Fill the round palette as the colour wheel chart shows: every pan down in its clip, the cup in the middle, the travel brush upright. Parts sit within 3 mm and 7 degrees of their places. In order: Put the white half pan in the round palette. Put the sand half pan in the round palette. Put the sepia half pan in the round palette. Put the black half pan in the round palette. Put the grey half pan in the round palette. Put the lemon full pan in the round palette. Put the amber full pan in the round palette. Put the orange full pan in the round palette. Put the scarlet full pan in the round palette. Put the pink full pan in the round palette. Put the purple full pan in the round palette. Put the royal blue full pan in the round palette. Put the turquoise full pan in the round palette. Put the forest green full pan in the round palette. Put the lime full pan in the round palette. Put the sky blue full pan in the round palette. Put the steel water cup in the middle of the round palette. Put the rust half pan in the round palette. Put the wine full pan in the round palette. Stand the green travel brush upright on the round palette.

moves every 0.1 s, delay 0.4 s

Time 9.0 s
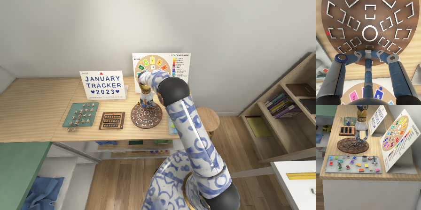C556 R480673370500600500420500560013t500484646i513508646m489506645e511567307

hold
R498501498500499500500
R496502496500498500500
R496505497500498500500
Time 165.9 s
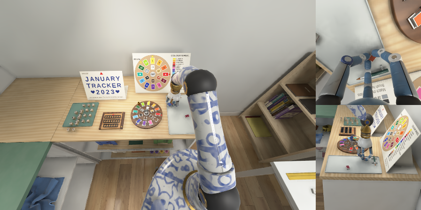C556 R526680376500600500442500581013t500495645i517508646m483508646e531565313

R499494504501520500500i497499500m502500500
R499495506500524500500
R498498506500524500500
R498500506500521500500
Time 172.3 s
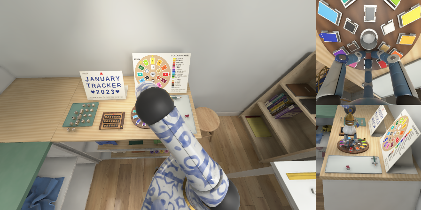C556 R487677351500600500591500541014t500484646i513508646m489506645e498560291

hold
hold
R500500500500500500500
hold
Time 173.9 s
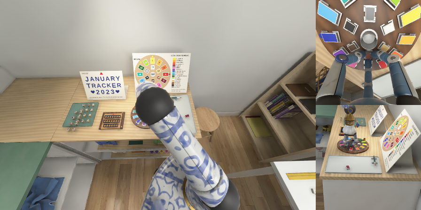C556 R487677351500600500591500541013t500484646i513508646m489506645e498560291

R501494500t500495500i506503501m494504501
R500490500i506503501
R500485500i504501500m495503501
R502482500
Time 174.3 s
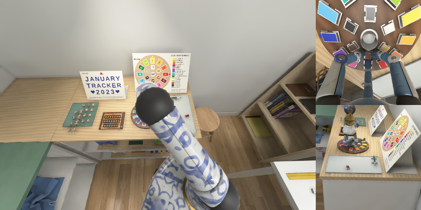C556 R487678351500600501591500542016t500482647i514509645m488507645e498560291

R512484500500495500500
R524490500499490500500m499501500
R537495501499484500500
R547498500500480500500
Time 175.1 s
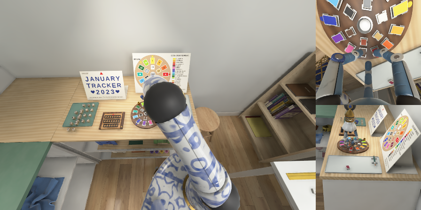C556 R496669351500600500585500553030t500477647i520511646m480511646e505553289

R562500500500475500500
R559501501500475500500
R550505501500478500500
R541510501500482499500e520505511
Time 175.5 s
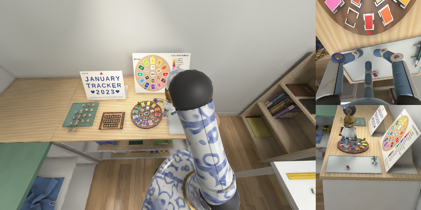C556 R520669352500600500562500579030t500477647i520511646m480512646e519549293

R527514501500487499500
R515515500500492499500
R506511500500496500500
R501505500
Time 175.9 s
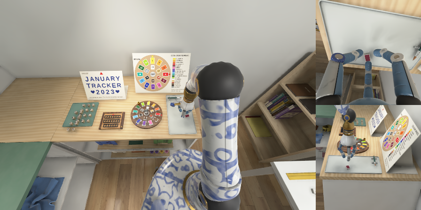C556 R544670352499600500531500595030t500477647i520511646m480512646e534547297

hold
R500501499
hold
hold
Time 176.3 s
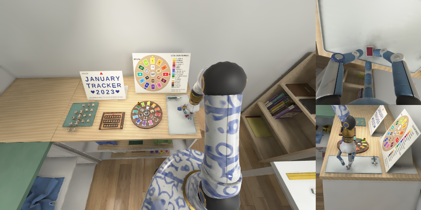C556 R552675352500600500518500598030t500477647i520511646m480512646e539550302

hold
R501505502
R501510504
R501510503
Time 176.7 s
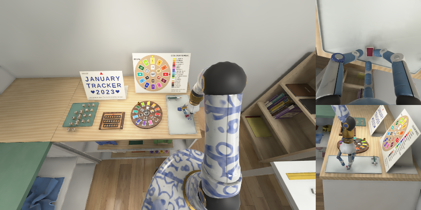C556 R552676352500600500518500598030t500477647i520511646m480512646e539550302

R501506501
R500503500
hold
hold
hold
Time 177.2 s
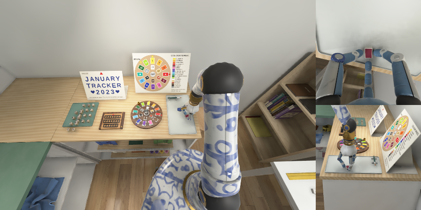C556 R552679353500600500518500598030t500477647i520511646m480512646e539553304

Rt500505500i496498500m504498500
hold
Rt500505500m504498500
Rt500504500i496498500m504497500
Rt500502499i498499499m502499499
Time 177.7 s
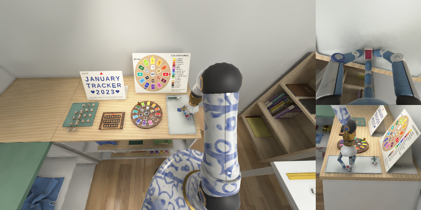C556 R552680353500600500518500598030t500477647i520511646m480512646e539553305

Rt500504498i494496497m505497497
Rt500506497i492494495m507496496
hold
R500496500t500505498i495496498m503498499
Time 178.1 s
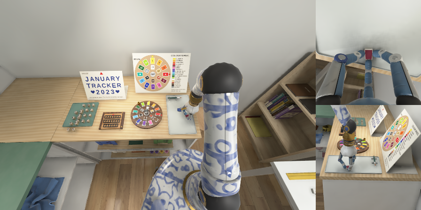C556 R552680353500600500518500598021t500482647i517510647m485509647e539553305

R500489500i495496498m503499499
R497483499500503500500
R492479498500508500500
R481478497500514500500
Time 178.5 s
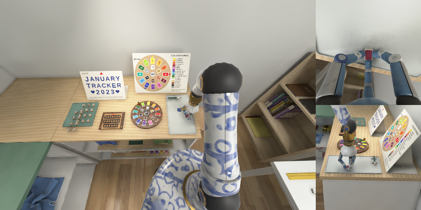C556 R552680353500600500518500598017t500483646i515509646m487507645e539553305

R468482495500519499500
R457489493499522499500i494494497
R449495493499524500500t500505498m504498498
R445499492500526500500t500506497i493493496m505497497
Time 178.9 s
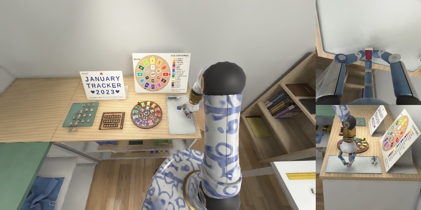C556 R551674353500600501523500597018t500483646i516510646m487508645e538549301

R444500491500526500500t500507497i492493496
R444500490500526500500m505497498
R445500491500525500500
R448502492500524500500
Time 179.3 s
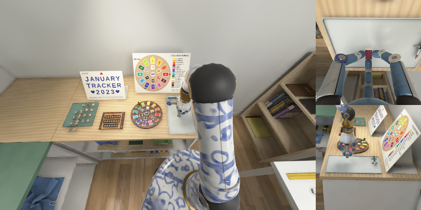C556 R534668350500600500551500586018t500483646i516509646m487508645e527547295

R456506493500521500500e471510489
R468508496501516500500e477510493
R480511497500511500500e484509498
R489510498500507501500
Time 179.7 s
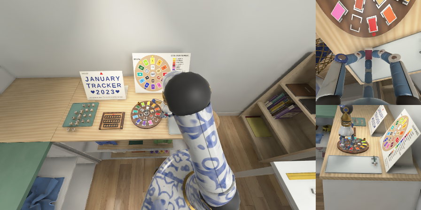C556 R511668346500600500579500561017t500483646i516509646m487508645e513548289

R496508499t500505498i493494497m503498499
R500506500t500504498i495495497m502499499
R501504500
R500503500
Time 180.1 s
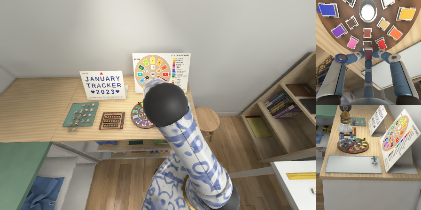C556 R497672344501600500591499540017t500483646i516509646m487508645e503552286

R500502500t500505498
R500502500
hold
R501501500
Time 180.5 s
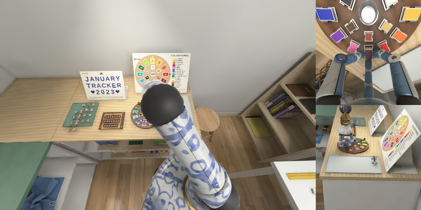C556 R495674344500600500592500538018t500483646i516509646m487508645e502554287

hold
R500500500
hold
hold
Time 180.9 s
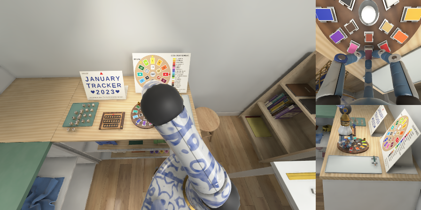C556 R495675344500600500592500538018t500483646i516509646m487508645e502554287

hold
R500501500
R500503500
R500504500
R500504500
R500503500
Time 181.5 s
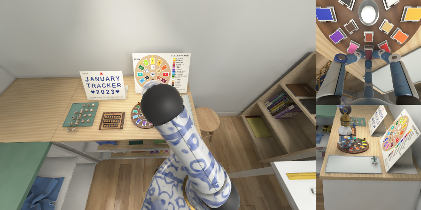C556 R495676344500600500592500538018t500483646i516509646m487508645e502554288

R500502500
hold
Ri495494497m501499499
hold
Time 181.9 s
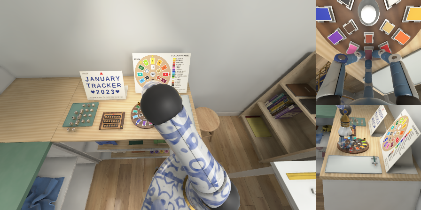C556 R495677344500600500592500538018t500483646i516509646m487508645e502555288

hold
Rt500503499i497497499m501500500
Rt500501500i499500500m501500500
Rt500499500i501500500m499500500
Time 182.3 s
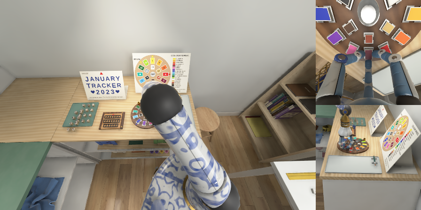C556 R495677344500600500592500538018t500483646i516509646m487508645e501555289

Rt500498500i502501500m499501500
R500499500t500498500i502501500m498501500
R500497500t500498500i502501500m498501500
R500493500i502501500
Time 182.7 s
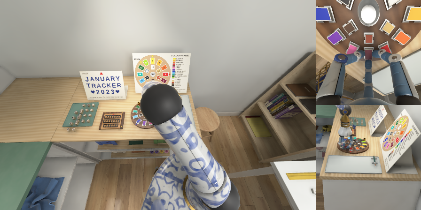C556 R495677344500600500592500538019t500482647i516510646m486508645e501555289

R501489501500499500500i501500500m498501500
R505485505500493503500t500499500m497502501
R509483510501485506500t500499500
R517486518502476510500t500499500m498501501
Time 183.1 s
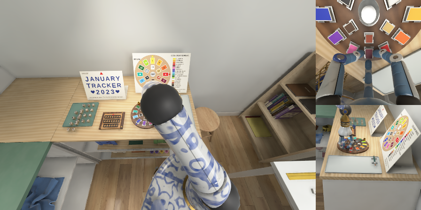C556 R495677344500600500592500538024t500480647i518511646m485509645e502555288

R522490526502470513500
R528494533504466515500
R530498535506464515500
R532500536509463516500e549513531
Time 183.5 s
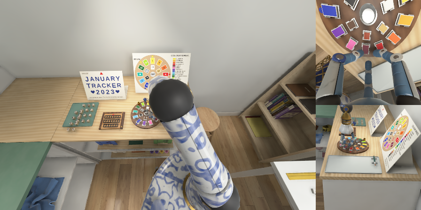C556 R498671347494600501586504551027t500478647i519511646m482511646e507551288

R532500537511463517500
R533500538513464517500
R532500537515466516500
R532501537517467516500
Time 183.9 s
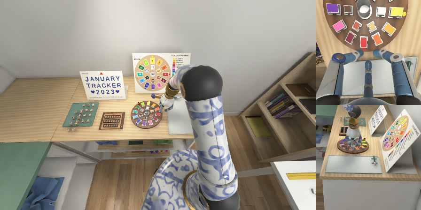C556 R508669360475597499549513586027t500478647i519511646m481511646e525551300

R531503536519469516500
R527505531518473514500
R523507526516478512500
R515509517512484509500
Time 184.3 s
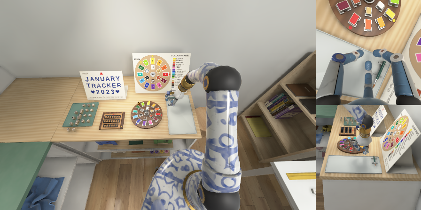C556 R521668376454589499498500600027t500478647i519511646m481511646e546560311

R509509510509490506500
R504507505505495503500
R501504502
R499502500
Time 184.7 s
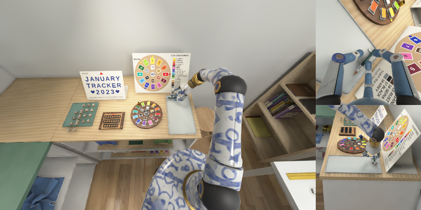C556 R531670388439579499465475590027t500478647i519511646m481511646e562576319

R499501499
hold
R500500500
hold
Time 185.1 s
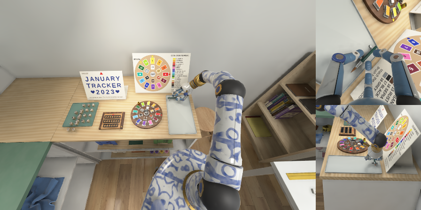C556 R533673390436577499460468586027t500478647i519511646m481511646e566582321

R500500500
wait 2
R492503506t500501500m501500500
R485507511500499500500t500504499i496498499m505497498
R487511509t500502500i499500501m502499500
R495512504t500501500i499500500m502499500
R500510500t500504498i495497498m505497498
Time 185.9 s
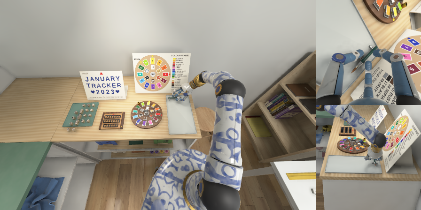C556 R532673390436577499460468586027t500478647i519511646m481511646e566582321

R500507500t500501500i499499500m501500500
R500504500t500503499i496497498m504498498
Rt500498502i502501502m497502502
Rt500498501
